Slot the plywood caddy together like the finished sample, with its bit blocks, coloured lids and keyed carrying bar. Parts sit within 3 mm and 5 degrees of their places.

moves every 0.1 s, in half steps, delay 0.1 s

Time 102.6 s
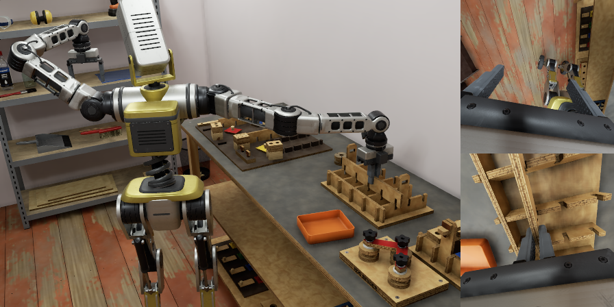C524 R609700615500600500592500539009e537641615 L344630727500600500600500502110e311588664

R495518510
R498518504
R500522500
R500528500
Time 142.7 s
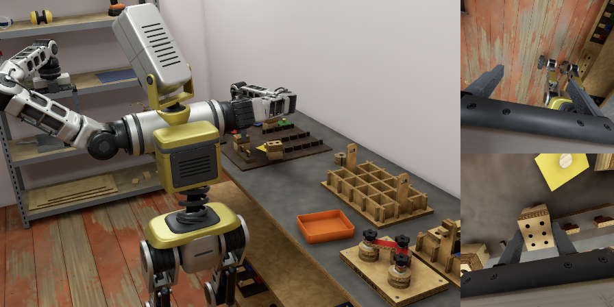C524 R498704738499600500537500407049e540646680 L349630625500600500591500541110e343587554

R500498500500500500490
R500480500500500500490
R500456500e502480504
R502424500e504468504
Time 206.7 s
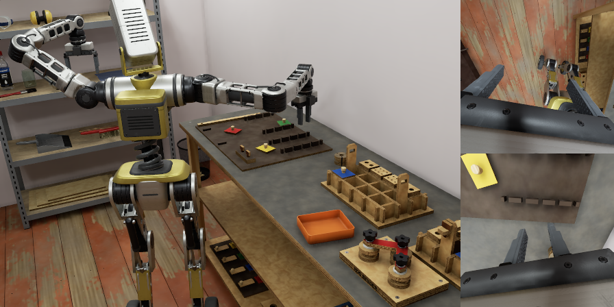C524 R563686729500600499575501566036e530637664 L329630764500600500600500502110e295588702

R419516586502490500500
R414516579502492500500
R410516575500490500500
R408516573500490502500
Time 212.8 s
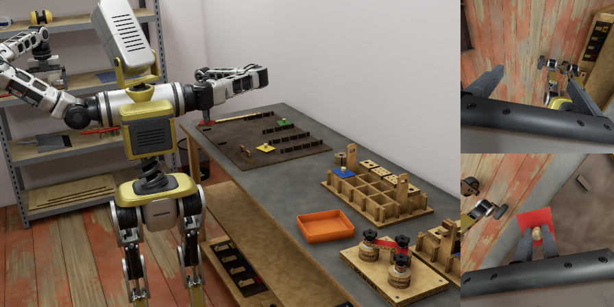C524 R459695771500600500527500596016e518634728 L315630699500600500595500531110e302588629

R504496494 L502496494 B470502446
R504498494500502500500 L502498498 B465502439
R502500498 B464502437
B468502442
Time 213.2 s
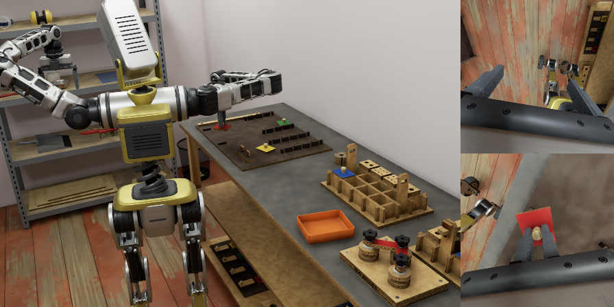C524 R480695752500600500541500591016e531634702 L327630703500600500599500517110e303588636

B474501454
R498500502 B484500470
R498500504 L498502502 B493500488
R498500506 L498502502 B496500499
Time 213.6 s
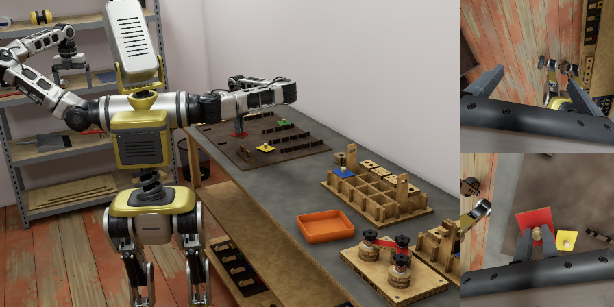C524 R497695730500600500554500584016e540634674 L338630703500600500600500502110e305588641

R496500504 B495500502
hold
hold
hold
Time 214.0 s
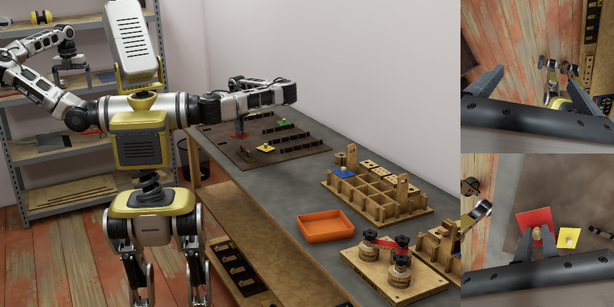C524 R496695729500600500554500584016e540634672 L338630702500600500600500502110e305588639

hold
hold
R502480498
R510460495
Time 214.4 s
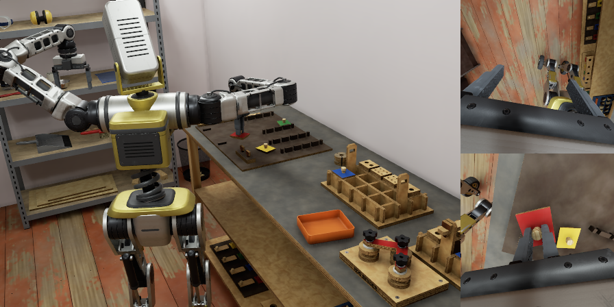C524 R496695729500600500554500584016e540634672 L338630702500600500600500502110e305588639

R535446478500504500500
R562444461500508498500
R585454451500510498500
R595468445500510498500
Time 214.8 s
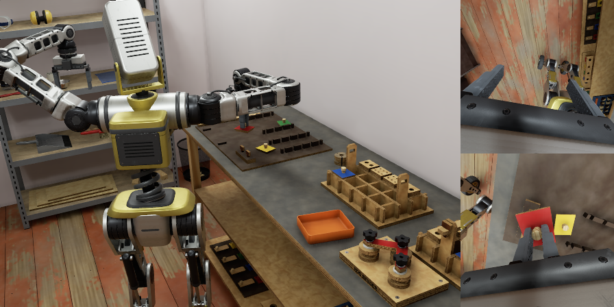C524 R504685725500600500556500583016e543632665 L338630702500600500600500502110e305588639

R601480439500510498500
R603484440500510498500
R601488439500510498500
R601490439498510498500
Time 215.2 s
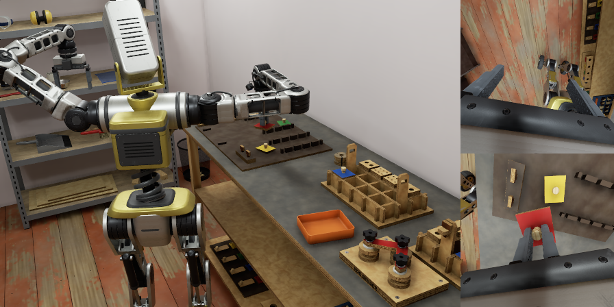C524 R525679713501600501562499578016e548634645 L338630702500600500600500502110e305588639

R601490439498512498500
R601490439500512496500e494514434
R600490435500512496500e491516441
R598488431500512498500e489516443
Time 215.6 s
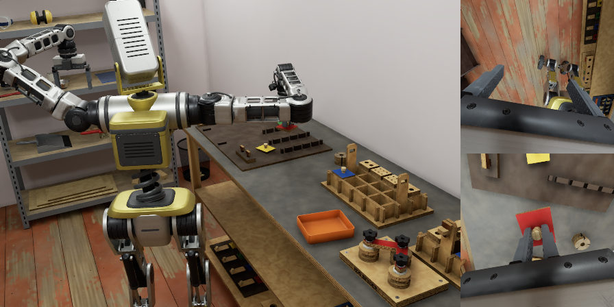C524 R547677700503600501569498573016e548636629 L338630702500600500600500502110e305588639

R594488427500512498500
R586490421500512496500e487494447
R581490414498512496500e483476441
R577488410498512496500e479462443 Le500498500
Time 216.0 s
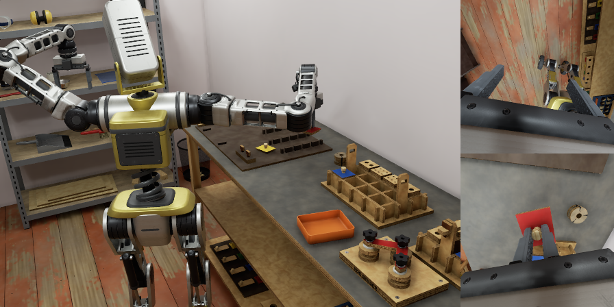C524 R567675684504600501575497566016e545638616 L338630702500600500600500502110e305588639

R571486406500512498500e477472445
R563486401500512498500e477482451
R556486397500514498500e471476446
R552486395500514496500
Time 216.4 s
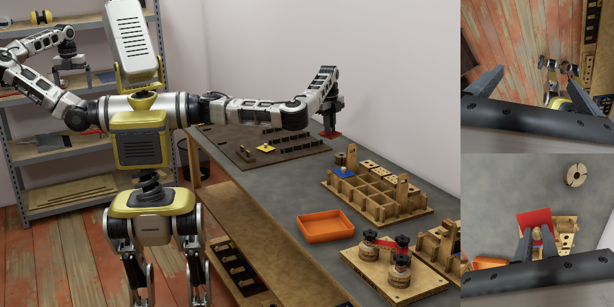C524 R582672664506600500580496559016e541632604 L338630702500600500600500502110e305588639

R546486392500514496500
R542490390498514496500
R540492390498514498500e478498469
R538500392498512498500e479506473
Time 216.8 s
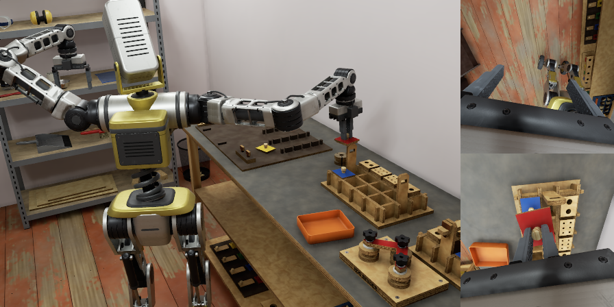C524 R591670643508600499585494552016e535628594 L338630702500600500600500502110e305587639

R536518398500512498500
R533538406500512498500
R526560423498510498500
R519578445498506498500
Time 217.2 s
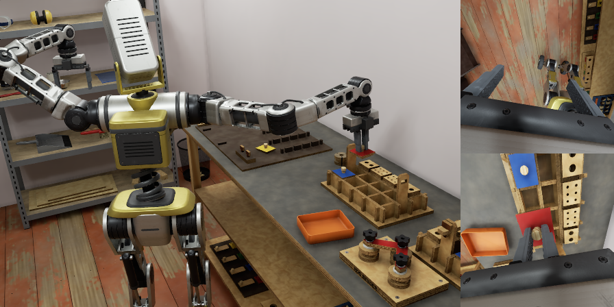C524 R600673618509600498590493543016e531630589 L338630702500600500600500502110e305588639

R512586467e494540494 Le502500500
R507586482500502498500e500540498
R504570494e498534500
R500546498
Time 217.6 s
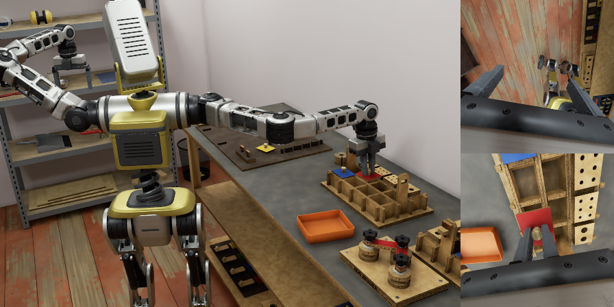C524 R603688610510600498591492540016e530637588 L338630702500600500600500502110e305588639

R500522502
hold
R500500500
hold
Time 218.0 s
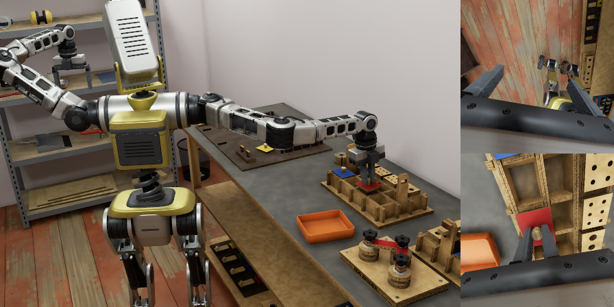C524 R604697610510599498591492540016e530640588 L338630702500600500600500502110e305587639

hold
hold
R500498502
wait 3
R502510498
R502520498498502502500
R498516500
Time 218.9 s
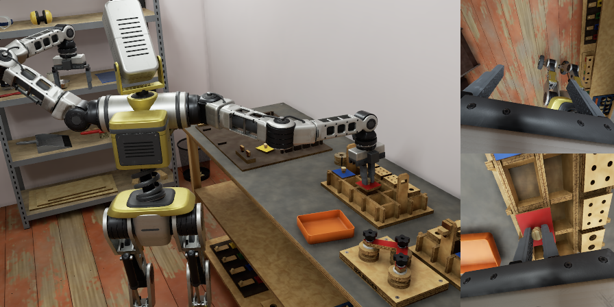C524 R604698610510599497591492540016e530640588 L338630702500600500600500502110e305587639

R492506504500500502500
R494506500503500510500
R500510498507500520500
R504512500505500516500
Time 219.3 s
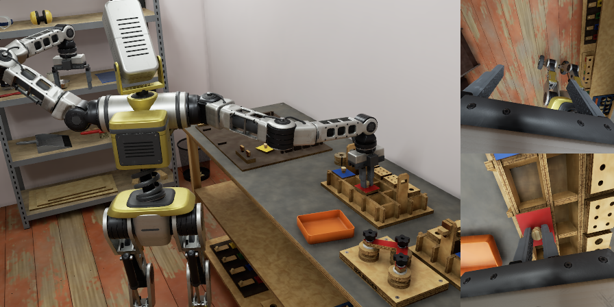C524 R603700610507600498592495539016e531641589 L338630702500600500600500502110e305587639

R504508500
hold
hold
hold
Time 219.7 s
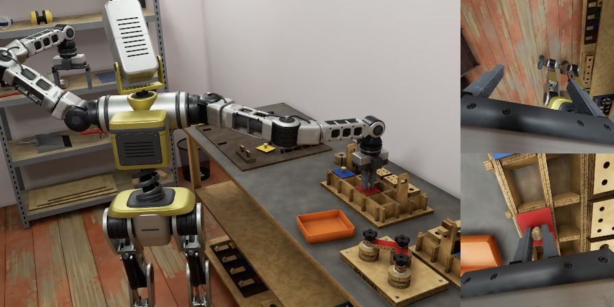C524 R603702610499600500592501539016e534641593 L338630702500600500600500502110e305587639

hold
R500500500500500500514
hold
hold
hold
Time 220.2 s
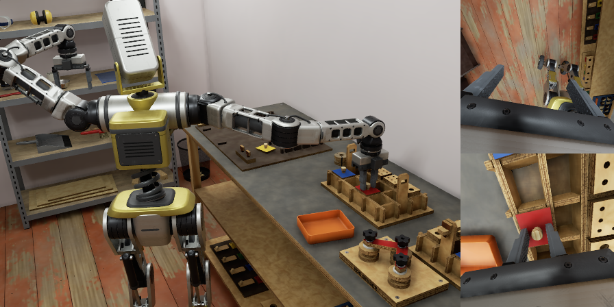C524 R603702610499600500592501539030e534641594 L338630702500600500600500502110e305587639

R500496500
R500478500
R498458502
R489432515
R478420533500498500506e493474488
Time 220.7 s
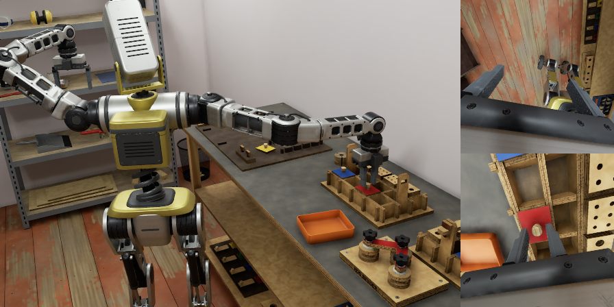C524 R603697610499600500592501539030e534639593 L338630702500600500600500502110e305587639

R461440562500494500500
R443472589500492500500
R434498601500492500500
R434510603500492500500e502508502
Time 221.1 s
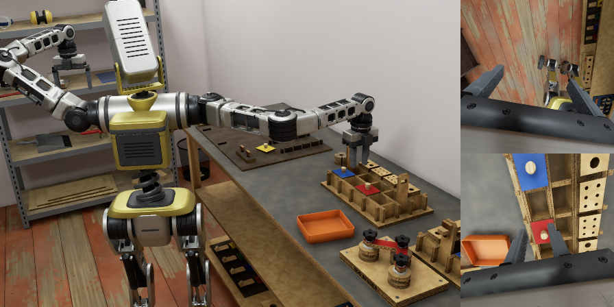C524 R595685622500600500591500542036e531635590 L338630702500600500600500502110e305588639

R434514605500492500500e509510511
R432514604502492502500e513510517
R432514602502492502500e521508527
R434514603502492500500e524506533
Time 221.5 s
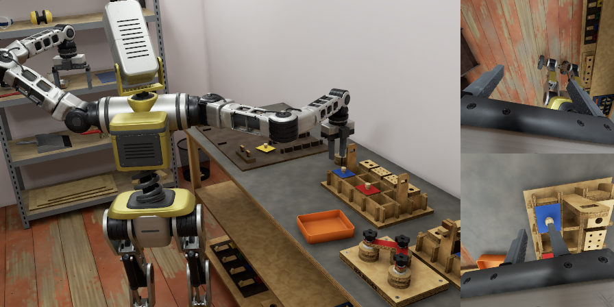C524 R581687644500600499588500547036e532636591 L338630702500600500600500502110e305588639

R434514603500492500500e528500540
R434514603500492500500e531500548
R434514603502492502500e533504558
R434512603502492502500e534502568
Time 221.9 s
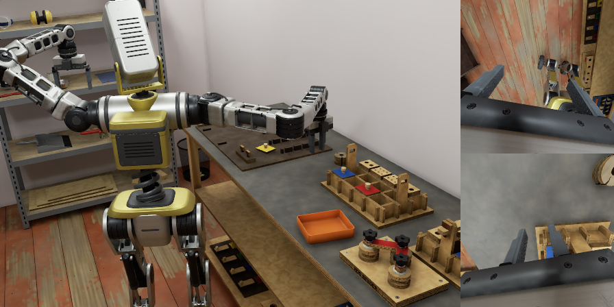C524 R567690666500600499585500553036e538637600 L338630702500600500600500502110e305588639

R434512603500492500500e534498578
R434514601500492500500
R434512601502492500500
R434512601502494500500
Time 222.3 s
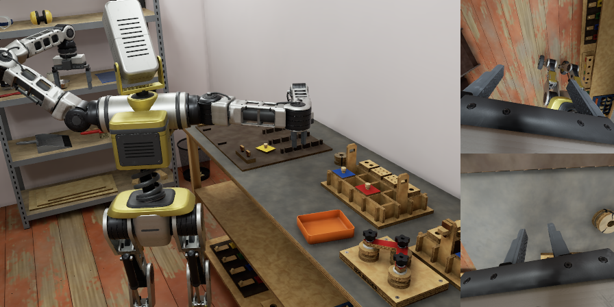C524 R554693685500600499582500557036e546637616 L338630702500600500600500502110e305588639

R434512603500492500500
R434514603500492500500
R436514601502492500500
R439514599502492500500
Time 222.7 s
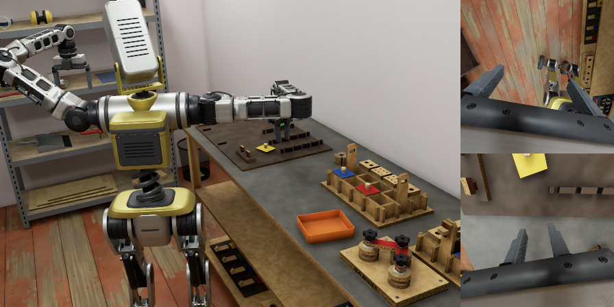C524 R540695707500600499579500562036e549635639 L338630702500600500600500502110e305588639

R441520593502492500500
R447526581500494500500e477498591 Le500500502
R467532552
R487532523502498500500
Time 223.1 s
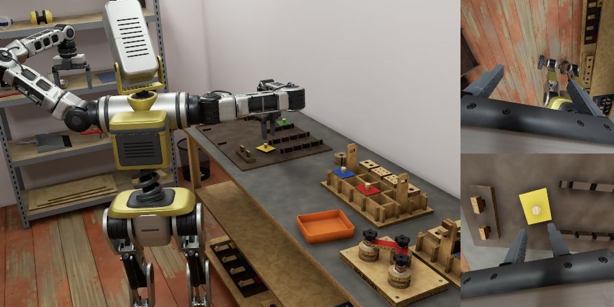C524 R526700729500600499575500566036e545635661 L338630702500600500600500502110e305588639

R498524504
R500508500
hold
hold
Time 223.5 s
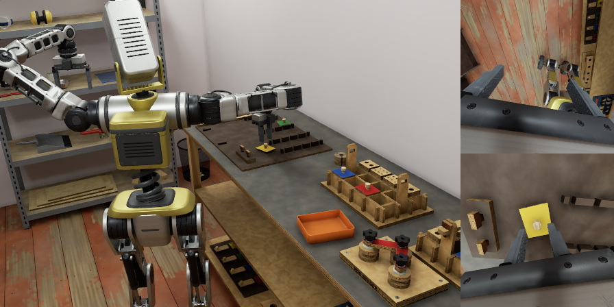C524 R524705732500600500575500567036e544636664 L338630702500600500600500502110e305588639

R500516500
R500532500
R500538500
R500534500
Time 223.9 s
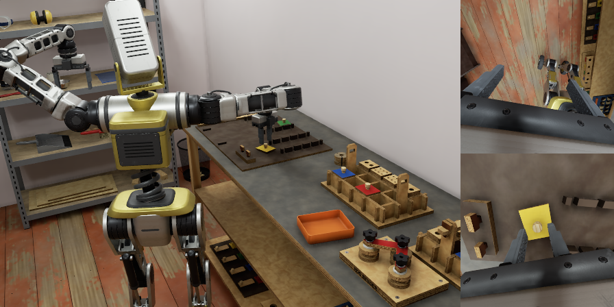C524 R524708732500600500575500567036e543637665 L338630702500600500600500502110e305588639

R500522500
R500510500500500500464
hold
hold
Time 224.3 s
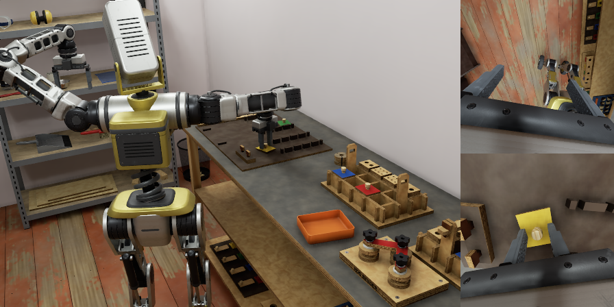C524 R524713732500600500574500567036e543638666 L338630702500600500600500502110e305588639

hold
R500498500
R500482500
R500458500
R500426498
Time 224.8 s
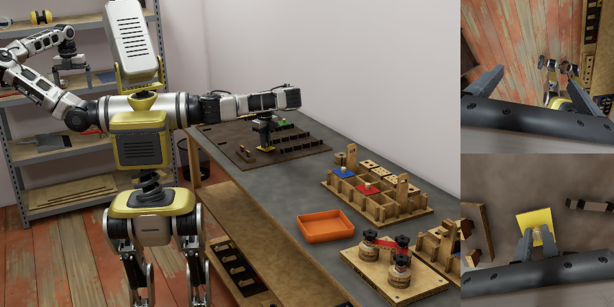C524 R524712732500600500574500567016e543638666 L338630702500600500600500502110e305588639

R504402496
R517392485500502500500
R534398470500504500500
R555418451500506500500
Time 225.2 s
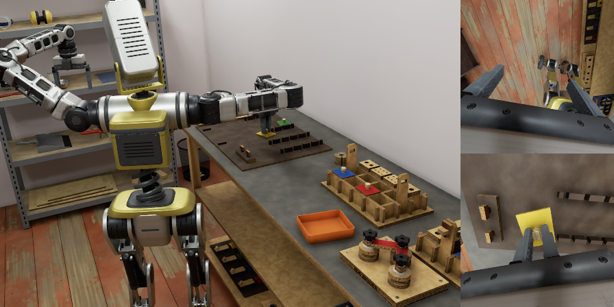C524 R525693731500600501575500566016e545634661 L338630702500600500600500502110e305588639

R572444436502506500500
R584466426502506500500
R588480423502508498500
R588486423502508498500
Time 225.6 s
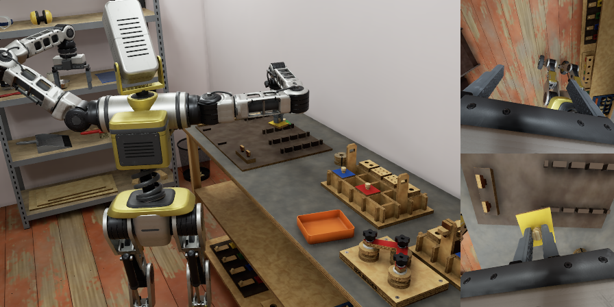C524 R539679718500600502578499563016e548634646 L338630702500600500600500502110e305588639

R586486421502508498500e496514426
R585486416502508498500e494518430
R581486414502508500500e492520435
R577486412502508500500
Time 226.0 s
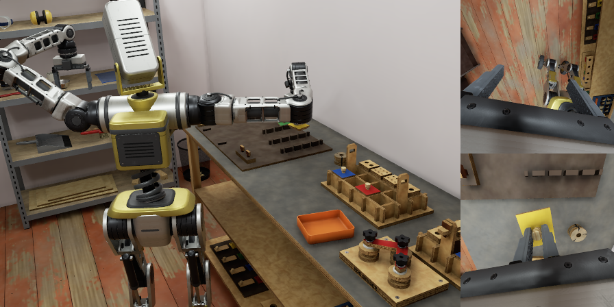C524 R558676701501600504581497558016e548637629 L338630702500600500600500502110e305588639

R571486408502510498500
R565486401500510498500e482494433
R562486399500508498500e478470429
R558484397502508498500e474464430 Le500500500
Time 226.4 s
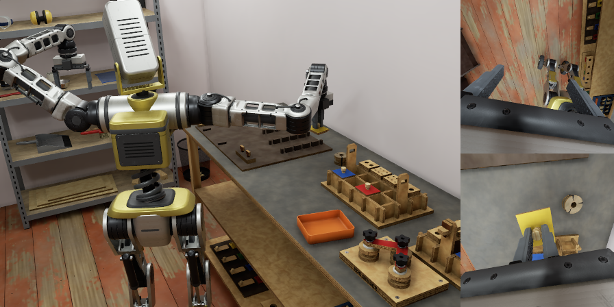C524 R574673681502600506585496552016e545639615 L338630702500600500600500502110e305588639

R552484395502508498500e470470434
R546484392502508498500e467476440
R540484392502510498500
R538486390502510498500
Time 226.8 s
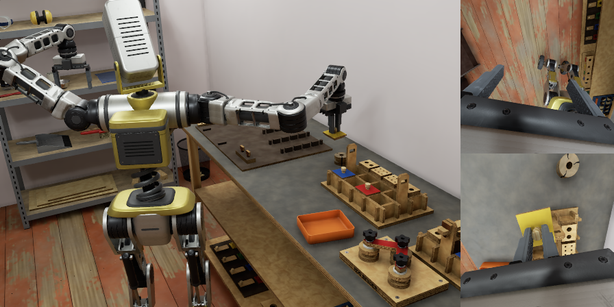C524 R584670661503600507587494548016e539632600 L338630702500600500600500502110e305587639

R538492392502508500500
R536514398502508500500e478508469
R531540412502506498500e478520471
R521566437500504498500e483528477
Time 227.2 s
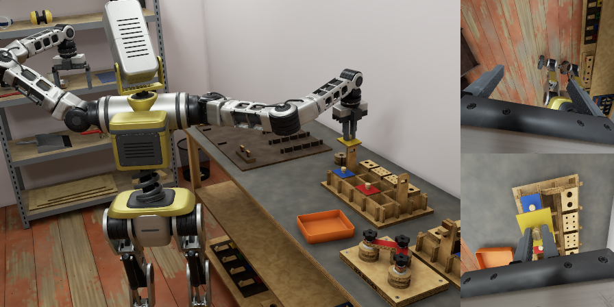C524 R593669636504600509591493541016e533631592 L338630702500600500600500502110e305588639

R512584463e489532487
R505590486500502500500e490536491
R502586496e492536496
R500568500
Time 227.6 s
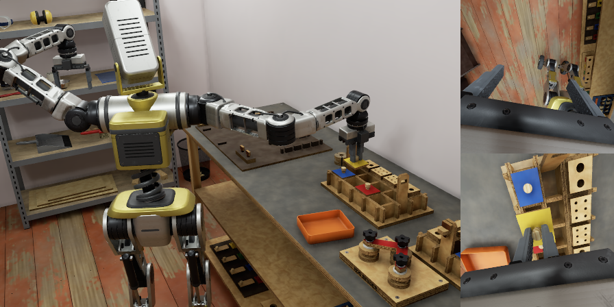C524 R596686626505599509592492539016e530638588 L338630702500600500600500502110e305588639

R500548500
R500524500
hold
hold
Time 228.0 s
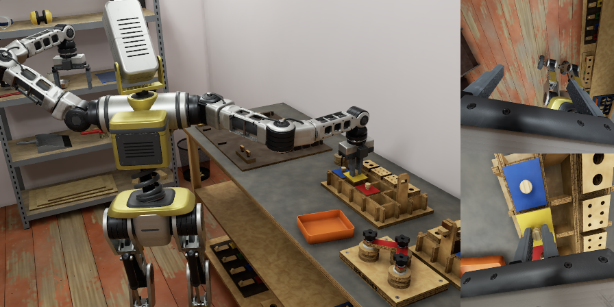C524 R596697626505599509592492539016e529642588 L338630702500600500600500502110e305588639

hold
R500510502
R500518500498500502500
R498514496
R498506494498500502500
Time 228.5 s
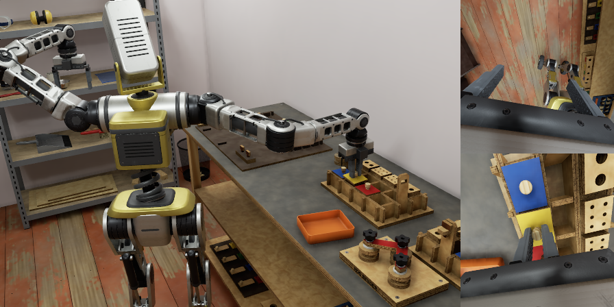C524 R596699626504600509592493539016e530643589 L338630702500600500600500502110e305588639

R498506496490500505500
R500510500481500509500
R502510504486500507500
R502508504
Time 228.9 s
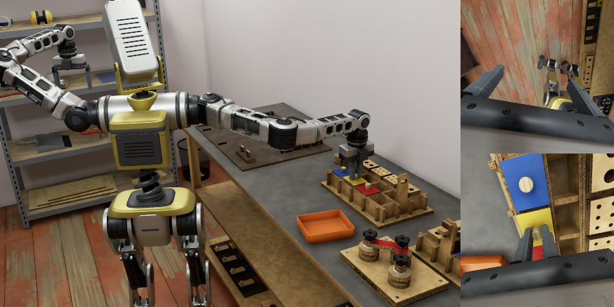C524 R596701625500600502592499539016e532641591 L338630702500600500600500502110e305588639

hold
hold
hold
hold
R500500502500500500514
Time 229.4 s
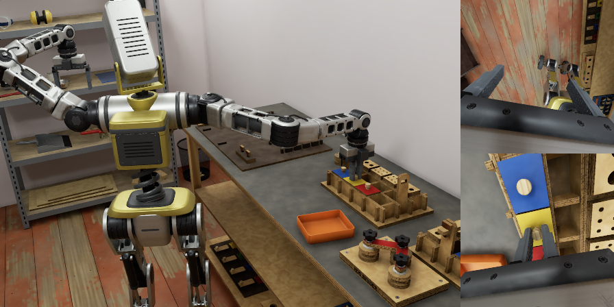C524 R597701626500600499592501539016e533641593 L338630702500600500600500502110e305588639

hold
hold
hold
R500496500
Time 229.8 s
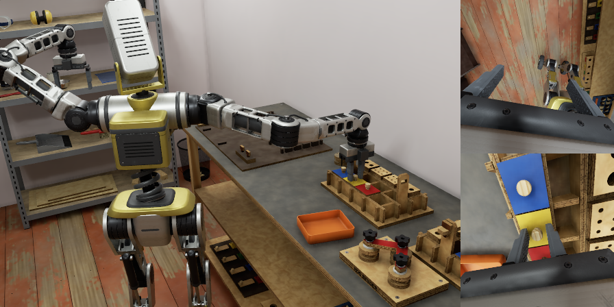C524 R597701626500600499592501539030e533641593 L338630702500600500600500502110e305588639

R500484500
R500466500
R500442498e500486498
R498422498e500480498
